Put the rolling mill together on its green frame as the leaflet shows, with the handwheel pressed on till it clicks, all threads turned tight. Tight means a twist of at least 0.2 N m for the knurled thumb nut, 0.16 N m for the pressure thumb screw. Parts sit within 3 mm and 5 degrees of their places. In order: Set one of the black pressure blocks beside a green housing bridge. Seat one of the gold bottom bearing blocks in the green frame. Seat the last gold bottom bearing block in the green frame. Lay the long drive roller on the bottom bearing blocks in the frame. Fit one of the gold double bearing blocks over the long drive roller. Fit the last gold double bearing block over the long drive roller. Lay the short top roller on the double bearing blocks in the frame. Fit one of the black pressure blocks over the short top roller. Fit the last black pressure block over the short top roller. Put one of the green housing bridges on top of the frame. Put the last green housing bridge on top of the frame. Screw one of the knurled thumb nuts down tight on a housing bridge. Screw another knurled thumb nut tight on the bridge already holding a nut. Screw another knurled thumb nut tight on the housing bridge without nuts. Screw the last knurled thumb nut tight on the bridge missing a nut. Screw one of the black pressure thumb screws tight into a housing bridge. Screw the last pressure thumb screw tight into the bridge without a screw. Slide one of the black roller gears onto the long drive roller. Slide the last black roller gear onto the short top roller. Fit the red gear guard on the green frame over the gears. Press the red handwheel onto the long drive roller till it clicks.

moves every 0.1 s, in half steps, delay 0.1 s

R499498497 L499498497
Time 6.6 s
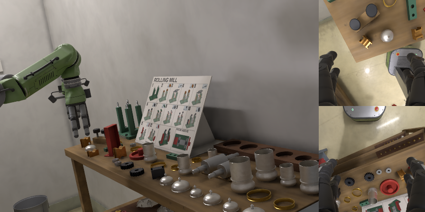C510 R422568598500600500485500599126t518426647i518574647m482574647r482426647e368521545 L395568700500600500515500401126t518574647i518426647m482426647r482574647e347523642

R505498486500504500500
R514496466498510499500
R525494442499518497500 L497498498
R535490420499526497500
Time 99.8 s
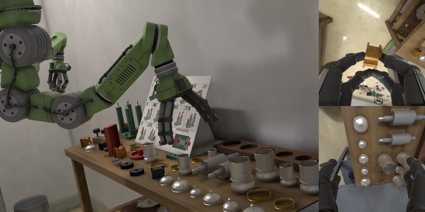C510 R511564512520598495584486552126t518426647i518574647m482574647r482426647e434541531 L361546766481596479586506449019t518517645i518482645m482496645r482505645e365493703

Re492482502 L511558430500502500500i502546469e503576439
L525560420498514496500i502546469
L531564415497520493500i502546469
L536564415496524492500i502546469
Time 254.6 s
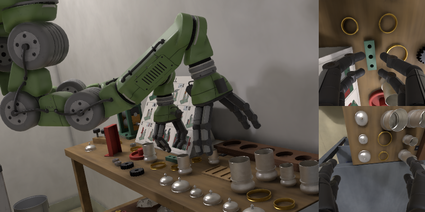C510 R531564476520598495584485552126t518426647i518574647m482574647r482426647e451537497 L497596593498600499413498450028t518522647i518479646m482478646r482521647e421535590

L497500501501490498500
hold
hold
L497514501e502496501
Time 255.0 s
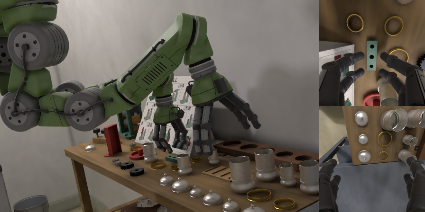C510 R531564476520598495584485552126t518426647i518574647m482574647r482426647e451537497 L497596593500600500418500443029t518523647i518478646m482478647r482523647e420536590

L497530501
L497536501
L497534501
L499528502
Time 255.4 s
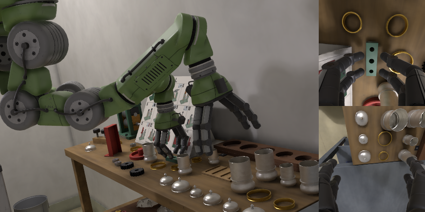C510 R531564476520598495584485552126t518426647i518574647m482574647r482426647e451537497 L497603593500600500418500443029t518523647i518478646m482477647r482523647e420537590

L499520502t500497500i500502500m500503500r500497500
L497508501t500494500i500505500m500505500r500495500
hold
Lt500494500i500505500m500505500r500495500
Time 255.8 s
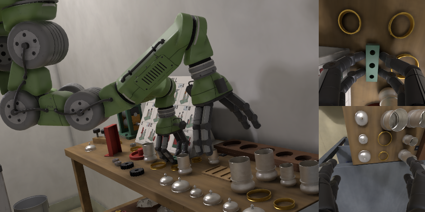C510 R531564476520598495584485552126t518426647i518574647m482574647r482426647e451537497 L497606593500600500418500443023t518520647i518480646m482480647r482520647e420539590

Lt500499500i500499500m500501500r500498500
Lt500486494i500519492m500520492r500481492
Lt500473486i500537479m500537479r500464479
Lt500465478i500547467m500547466r500453467
Lt500466479m500546467r500455468
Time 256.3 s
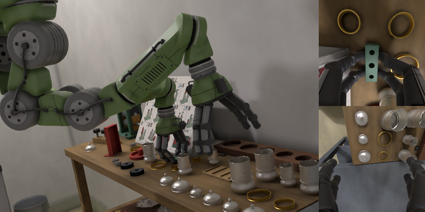C510 R531564476520598495584485552126t518426647i518574647m482574647r482426647e451537497 L497606593500600500418500443018t518516646i518482646m482483646r482517646e420539590

Li500546468m500546468r500455469
L497496501t500467480
L497490501
L499480502
L500466500
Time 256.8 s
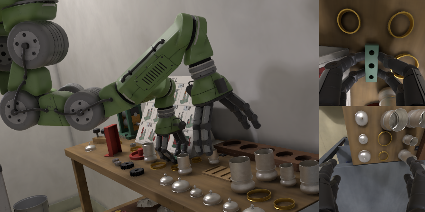C510 R531564476520598495584485552126t518426647i518574647m482574647r482426647e451537497 L497606593500600500418500443017t518515646i518483646m482483646r482516645e420539590

L498456499
L497456501
L497462501
L497476501
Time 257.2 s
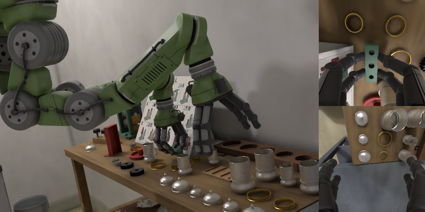C510 R531564476520598495584485552126t518426647i518574647m482574647r482426647e451537497 L497598593500600500418500443017t518515646i518483646m482483646r482516645e419535590

hold
hold
hold
L495486518500488500500
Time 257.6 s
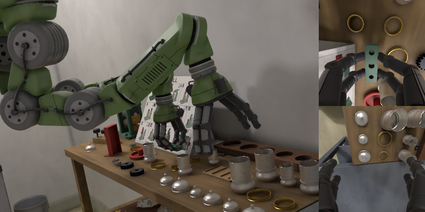C510 R531564476520598495584485552126t518426647i518574647m482574647r482426647e451537497 L497595593500600500418500443017t518515646i518483646m482483646r482516645e420534590

L492472536500474500500
L489458555500460500500e498486521
L485448568500450500500e500488524
L486442578500446500500e502484528
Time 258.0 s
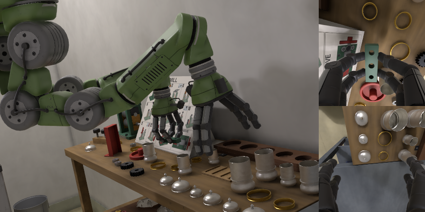C510 R531564476520598495584485552126t518426647i518574647m482574647r482426647e451537497 L496589602500600500433500426017t518515646i518483646m482483646r482516645e419532592

L485442579500444500500e506480531
L485440579502442501500e509478530
L485440579502442501500e512478532
L485442579502442501500e515474535
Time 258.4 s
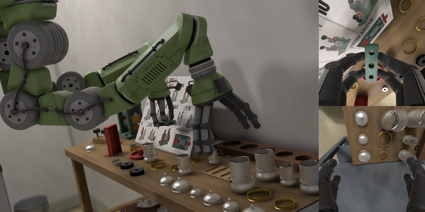C510 R531564476520598495584485552126t518426647i518574647m482574647r482426647e451537497 L493577619500600500469500405017t518515646i518483646m482483646r482516645e419528598

Re500502500 L485442579502444501500e514468536
L486442578500444500500
L486440578500442500500e516466540
Re503504499 L484442576502444501500e516466540
